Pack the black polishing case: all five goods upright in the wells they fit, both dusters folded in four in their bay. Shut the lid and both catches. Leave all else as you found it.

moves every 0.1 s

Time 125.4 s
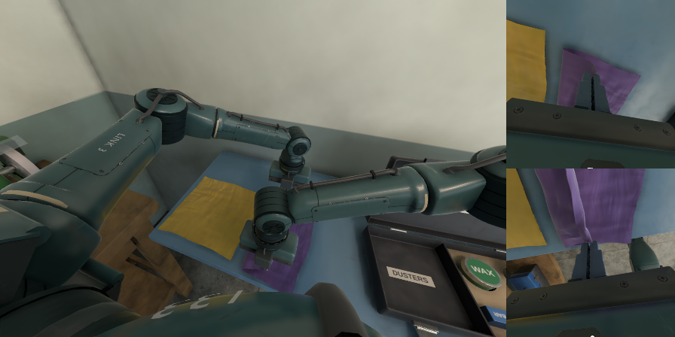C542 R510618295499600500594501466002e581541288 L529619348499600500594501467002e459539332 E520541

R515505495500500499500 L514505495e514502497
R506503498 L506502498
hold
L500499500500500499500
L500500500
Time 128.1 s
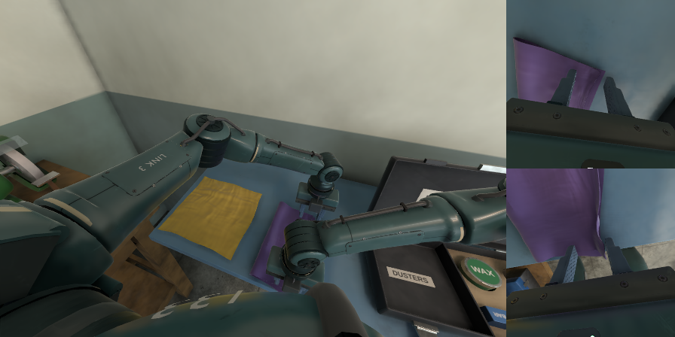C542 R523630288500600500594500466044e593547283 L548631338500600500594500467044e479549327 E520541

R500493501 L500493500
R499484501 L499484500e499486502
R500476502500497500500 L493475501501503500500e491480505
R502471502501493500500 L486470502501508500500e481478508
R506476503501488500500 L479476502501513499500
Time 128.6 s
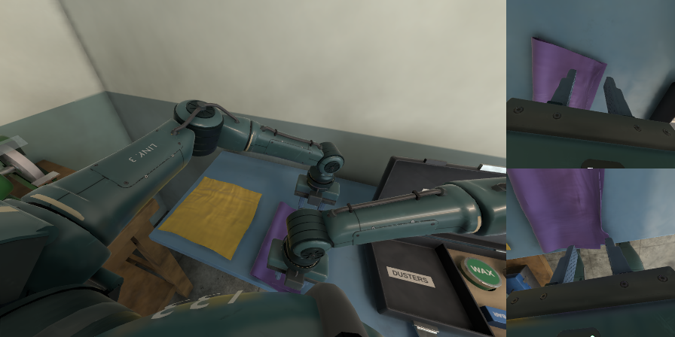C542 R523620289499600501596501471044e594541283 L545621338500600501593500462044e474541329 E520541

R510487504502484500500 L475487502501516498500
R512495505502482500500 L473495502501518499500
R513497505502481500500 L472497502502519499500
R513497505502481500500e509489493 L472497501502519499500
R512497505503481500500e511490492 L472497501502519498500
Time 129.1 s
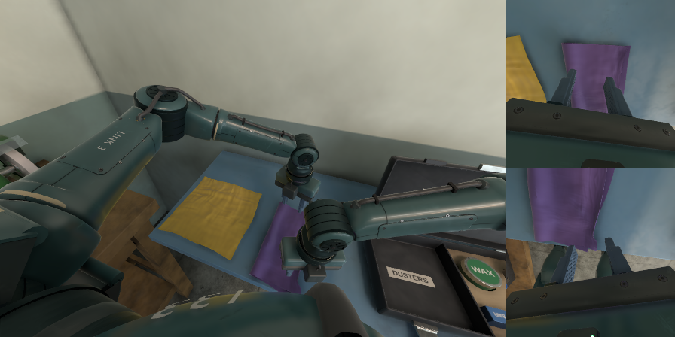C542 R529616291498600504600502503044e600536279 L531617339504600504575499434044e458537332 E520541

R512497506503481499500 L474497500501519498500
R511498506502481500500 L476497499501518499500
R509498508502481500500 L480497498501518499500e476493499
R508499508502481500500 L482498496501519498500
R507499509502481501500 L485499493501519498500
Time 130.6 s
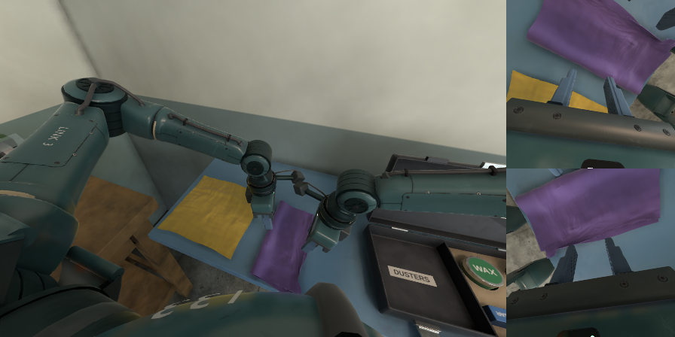C542 R537614309483598509547500588044e609533272 L514614324518598496481500402044e433534331 E520541

R499501512501485501500 L500501486500514498500
R500501508501490501500 L500501491500509498500
L500500496500504499500
hold
hold
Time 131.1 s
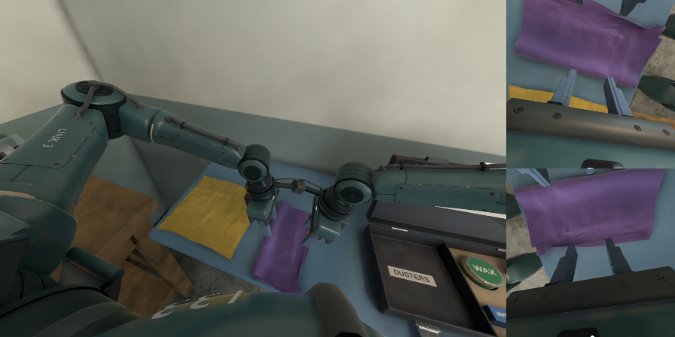C542 R537614312481598507533500594044e608535273 L514614320520598493466500406044e432535331 E520541

R499508498500502500500 L501508501500501500500
R498517497500503500500 L502517502500503500500
R497526495500505500500 L503527502499505501500
R497530495500506500500 L504531503499506500500
R497527495500505500500 L504528501500504500500
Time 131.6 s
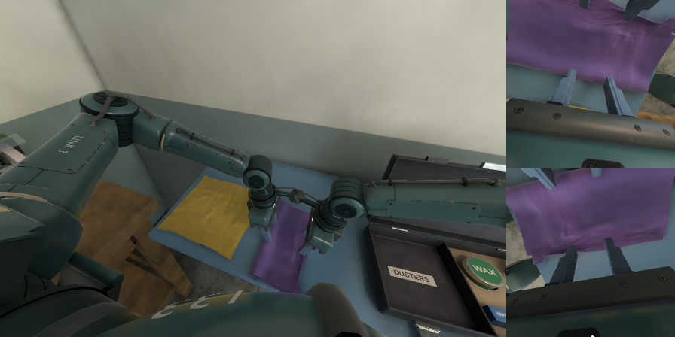C542 R536624311481598508539500592044e607540274 L515624321519598491461499408044e435541331 E520541

R497520498 L503521500500502500500
R497514500500501500500 L503515500500501500500
R498512500 L502511500
R499507501e496501503 L501507499
hold
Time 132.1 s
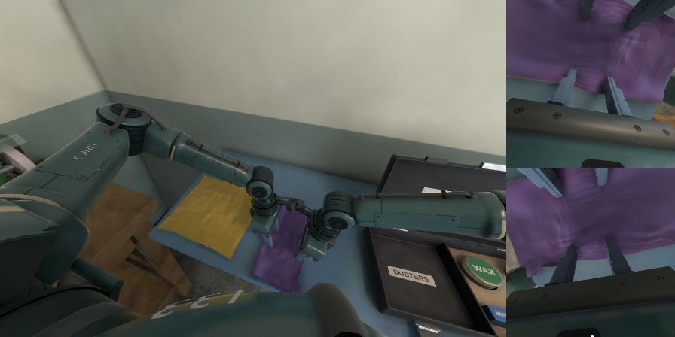C542 R535630311481598509542500591044e605544276 L516631322519598491459500409044e438546332 E520541

hold
R500505500500500500490 L499504500500500500490
R500505500500500500490 L499504500500500500490
R500505500500500500490 L499504500500500500490
R501505500500500500490 L500504500500500500490
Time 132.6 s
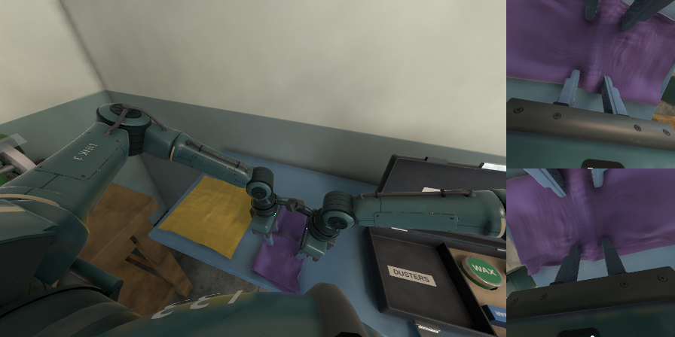C542 R535630311481598508542500591034e605544276 L517631321519598491458500409032e438546332 E520541

R501505500500500500490 L500504500499500501490
R501505500500500500490 L499504500499500501490
R501505500500500500490 L499504500500500500490
R501505500500500500492 L499504500500500500492
R501505500500500500493 L499504500500500500494
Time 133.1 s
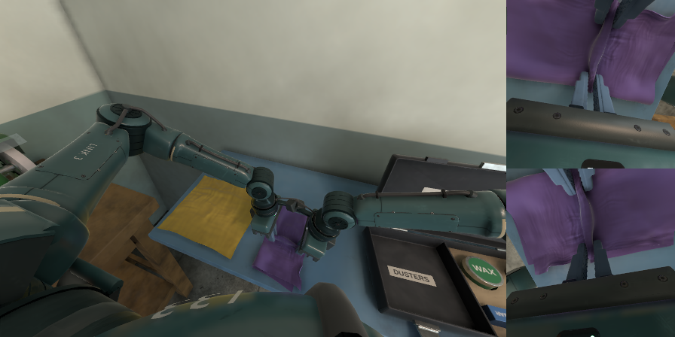C542 R535630311481598509542500591011e605544276 L517631321519598491458500409009e438546332 E520541

R501505500500500500495
R501505500500500499495
R501505500500500499495
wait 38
R501504500 L499503501
R501497500 L499496501e501495500
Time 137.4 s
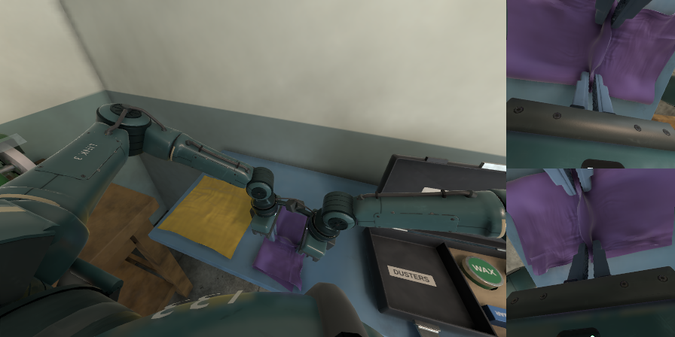C542 R534630311481598509542500591009e605544276 L517631321519598491458500409008e438546332 E520541

R501487500 L499486501e499489500
R500472500 L500472500e495483500
R499460500 L500460499
R500454500 L501454499500500500495
R501453499 L501454499
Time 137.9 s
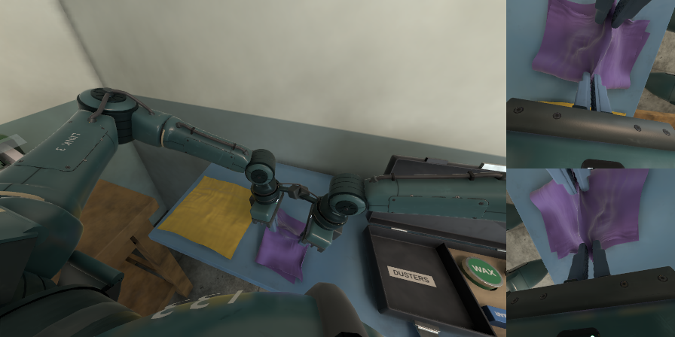C542 R535615310482598509542499591009e607535273 L517616321519598491458500409004e435537331 E520541

R506455496499499501500 L506457495500499501500e502476498
R513459491499498501500 L513460490500498501500e510476499
R523467485500497500500 L523467483500497500500e521480500
R531475480500496500500e525486467 L530475477500496500500e530484501
R535482476499495500500 L534483473499495500500e539487500
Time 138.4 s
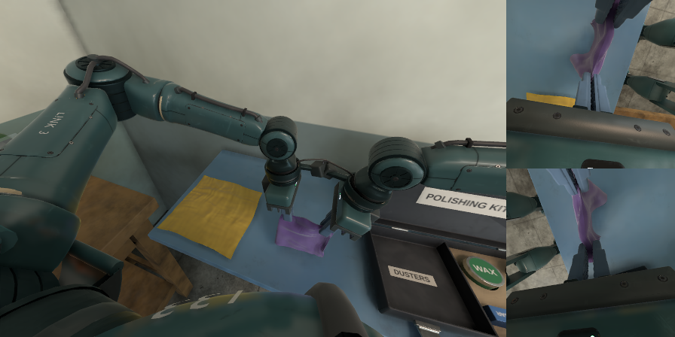C542 R544595304481598508538500592009e617525261 L526596314519598492462500407003e443525331 E520541

R537487475499495500500 L536487472499495500500
R538490475500495500500 L537489472500495500500
R538490475500495500500 L537490472500495500500
R538489474499495499500 L537490472500495500500
R537489475499495499500 L536489472500495499500e542490488
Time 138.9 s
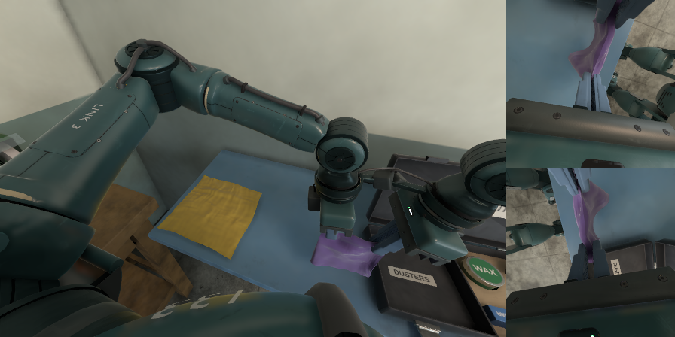C542 R563588291480598506529500596009e630526237 L545589299519598493471499404003e465521328 E520541

R537490475499495500500 L536489472500495499500e539489486
R536490476500495500500 L535490473500495499500
R529492480500496500500 L528492478500496500500
R520494487500497499500 L520494485500497500500
R510497493 L510497492
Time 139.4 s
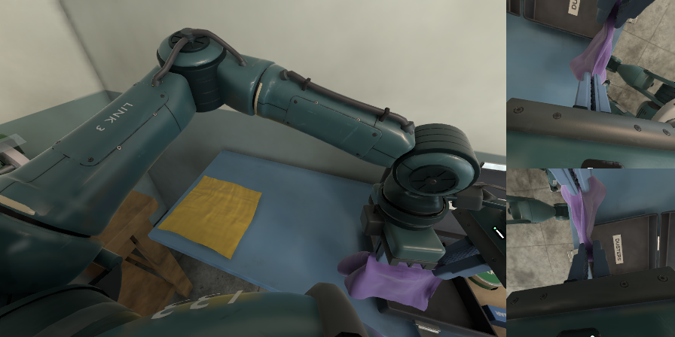C542 R580584280479598505522499598009e634531216 L561585286520598495479499402003e483517321 E520541

hold
L500500500
hold
hold
B499498499
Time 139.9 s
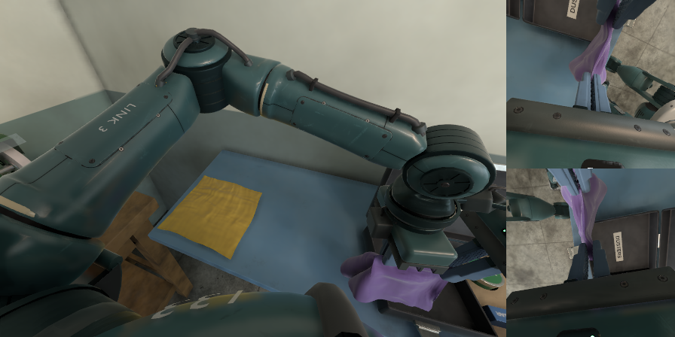C542 R581583279480598505521500598009e634531214 L562584285520598495479499402003e484517321 E520541

B495492497
B490485495
R502500499500500501500 B486477492
B483472490
B481468489
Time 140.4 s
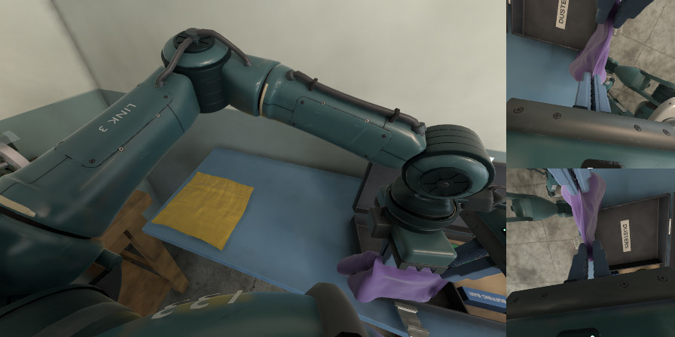C542 R581583279479598504521500598009e634531214 L562584285520598495479499402003e484517320 E520541

B479467489
B479468489
B481471490
R499500500 B485475491
B488481493
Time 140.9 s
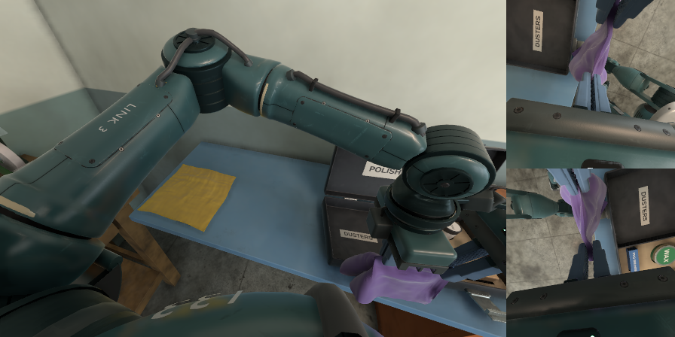C542 R581583279479598505521500598009e634531215 L562584286520598495479500402003e484517321 E520541

B493488495
hold
hold
B500500500
hold
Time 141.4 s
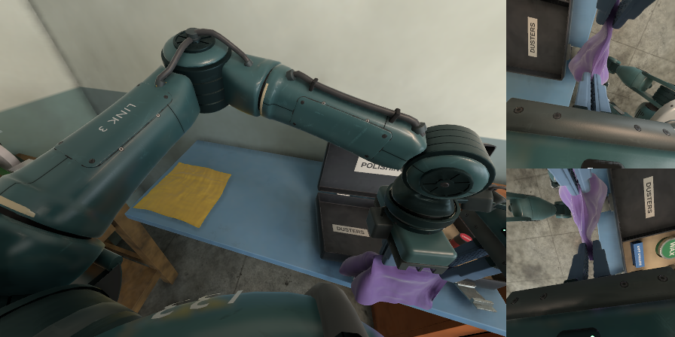C542 R581583279479598504521500598009e634531214 L562584285520598495479499402003e484517320 E520541

hold
R500501500 L500501500
R500507504 L500507504
R501516508500499500500 L501516507500499500500
R502526513 L502526512
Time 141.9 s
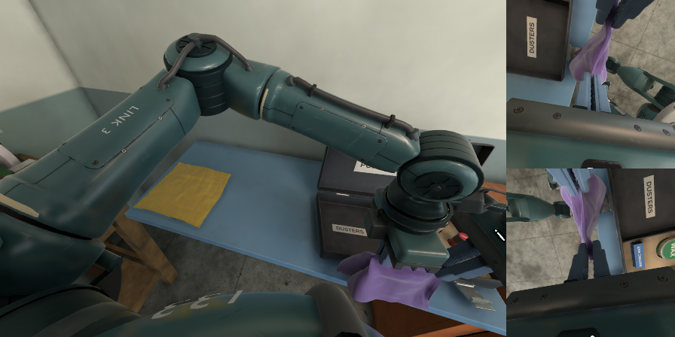C542 R581586281479598504521500598009e634532216 L562587287520598495479499402003e484519321 E520541

R502533517500498500500 L502533517500498500500
R503533523 L503533523
R504529528 L504528527e497516505
R506521533501499499500 L506521533501499499500e497513504
R507515536 L507514536e497514504
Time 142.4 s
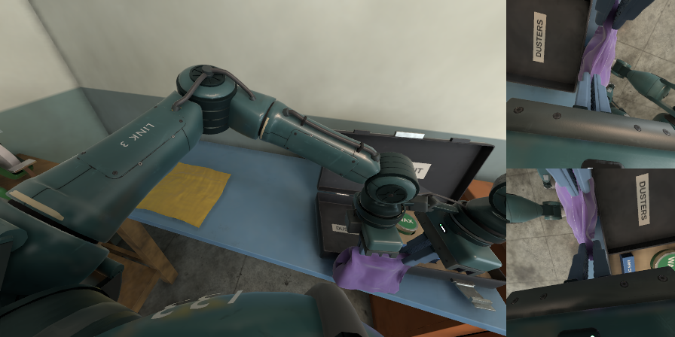C542 R583602294479598504519500598009e633535229 L564603299520598496481500402003e484529324 E520541

R507512537 L507511538e498513503
R507512537e491500530 L507512538e500513502
R507513536 L507513536e501514501
R507514535 L506514534501500500500e502514500
R506516533502500500500 L506516532502500500500e506513498
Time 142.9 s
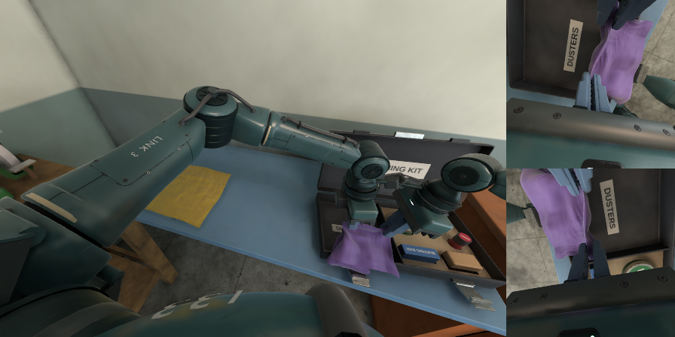C542 R586609313479598504518500598009e628536245 L568610319520598496481500402003e484537325 E520541

R506517531503500499500 L507517531
R505518529 L506518530502500499500
R505518528502500499500 L505518528502500499500
R504518522502500500500 L504518523503500499500
R504517516502500500500 L504517517
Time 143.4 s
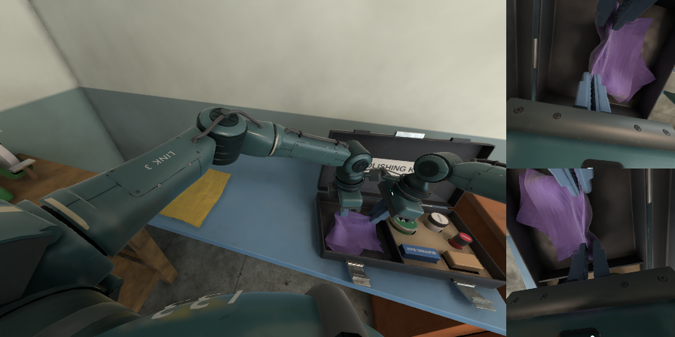C542 R589618328480598507518497598009e622542256 L570619334521598499481503402003e487545323 E520541

R503516513502500499500 L503517513502500500500
R502516512502500499500 L503516512502500500500
R501516511502500500500 L502515511
R502513509502501500500e495505506 L502513508502499499500
R501508505 L501508505
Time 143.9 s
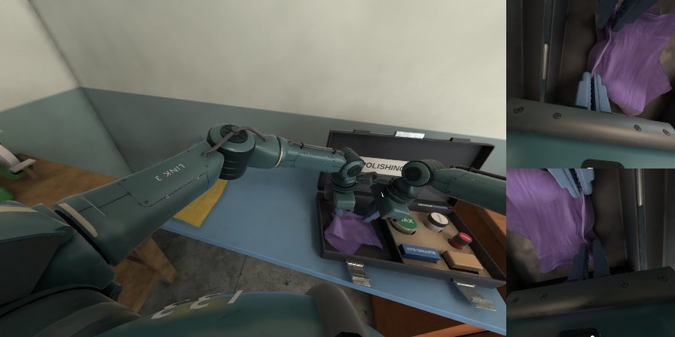C542 R590627334480598510519494598009e619547261 L572627340522598502481507402003e490551320 E520541

hold
hold
hold
R500491498 L499492498
R499482495 L499483496
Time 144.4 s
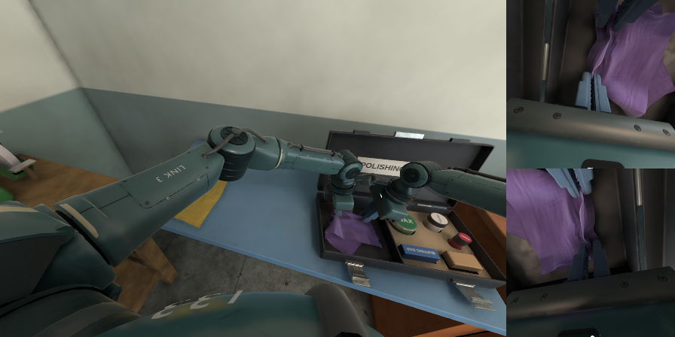C542 R590626334481598511519493598009e619547261 L572627340522598503482507402003e490551320 E520541

R499472493 L498472493
R498466490 L498465490e493475507
R497462489 L497462488
R497462486e508477486 L497463486
R497462484 L496462483
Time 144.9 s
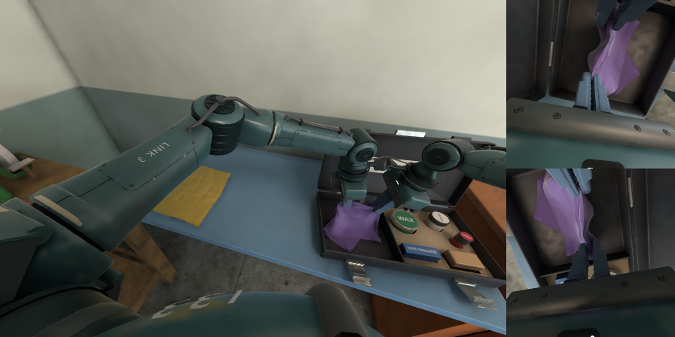C542 R589608329481598511519493598009e624537254 L570609335522597503482508402003e486538324 E520541

R496462481 L496462481
R496463479 L496463479500501501500
R496464477 L496464477e494475499
R495468473 L495469472e495475498
R494472469 L494473468e495477497
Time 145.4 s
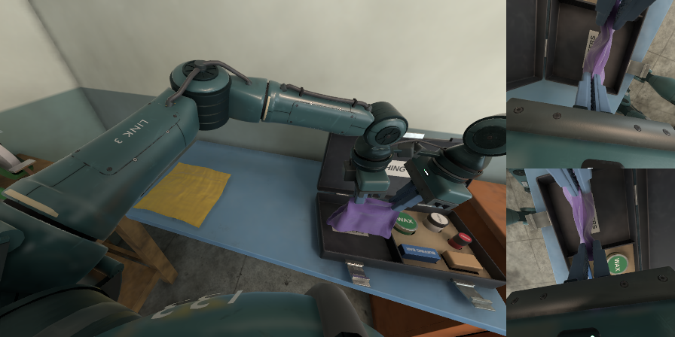C542 R587589317481598511519493598009e628529243 L568590323522598503481508402003e482525324 E520541

R493481464 L493481465e496482497
R493488462 L492488463e498486497
R493493461 L492494460e500488496
R493496460 L493497460e503489495
R493498460 L493498460e505490494
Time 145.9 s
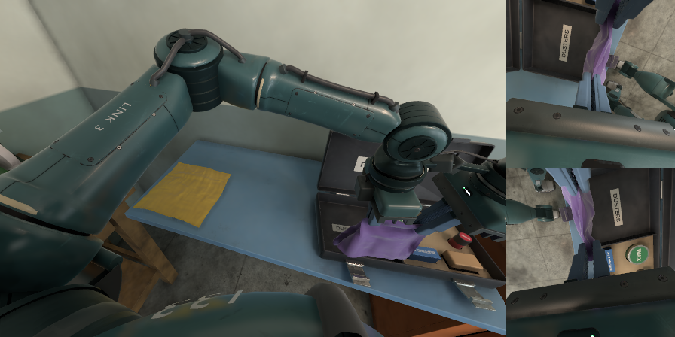C542 R583583297481598511519493598009e632528227 L564584303522598503481508402003e481517322 E520541

R493498463 L493499463e505490494
R494499470 L494499470
R496499480 L496499480
R498500490 L498500490
hold
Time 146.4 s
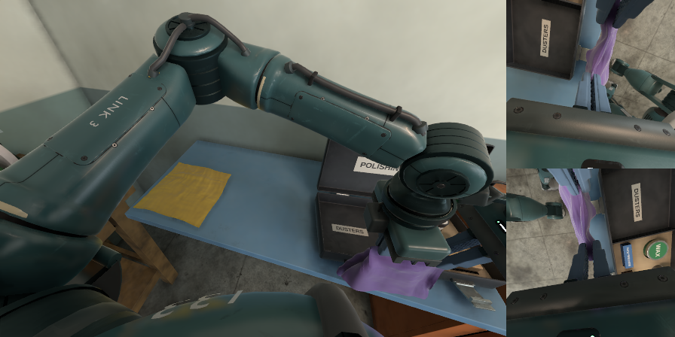C542 R580582283481598511519493598009e634531216 L562583289522598503481507402003e484514320 E520541

hold
hold
hold
hold
hold
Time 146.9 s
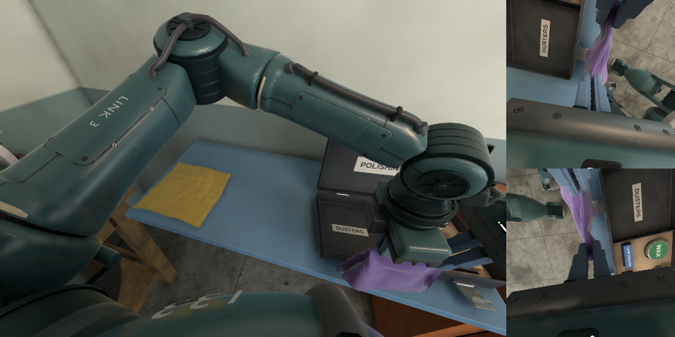C542 R580582283481598510519493598009e634531216 L562583289522598503481507402003e484514319 E520541

hold
hold
hold
hold
hold
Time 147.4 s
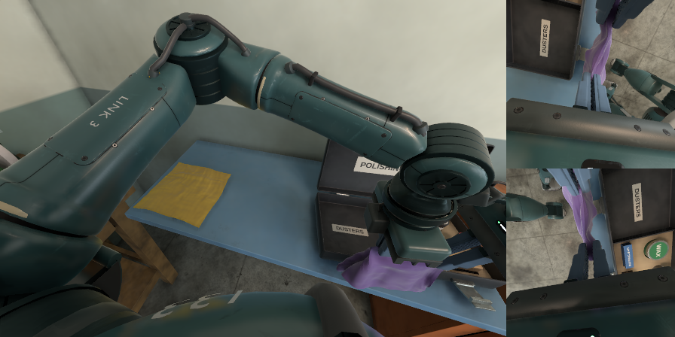C542 R580582283481598510519493598009e634531216 L562583289522598503481507402003e484514319 E520541

hold
hold
hold
hold
hold
